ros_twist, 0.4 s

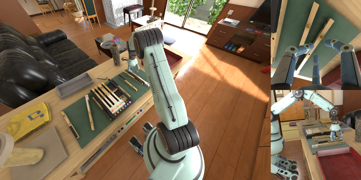R 519 -287 59, 2 -1 -100, 1 -100 1, 39, tips 0 -15 146, 30 17 147, -29 17 147. Base. Camera 28 159 673, 41 -40 -82, -70 -71 0

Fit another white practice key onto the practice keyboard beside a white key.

twist: {linear: {x: 0.002, y: 0.001, z: -0.037}, angular: {x: 0.03, y: 0.00, z: -0.02}}
gripper: {position: 0.040}
thumb: {thumb_x: 0.000, thumb_y: 0.000, thumb_z: 0.000}
index: {index_x: 0.000, index_y: 0.000, index_z: 0.000}
middle: {middle_x: 0.000, middle_y: 0.000, middle_z: 0.000}
cmd_vel: {linear: {x: 0.000, y: 0.000}, angular: {z: 0.000}}
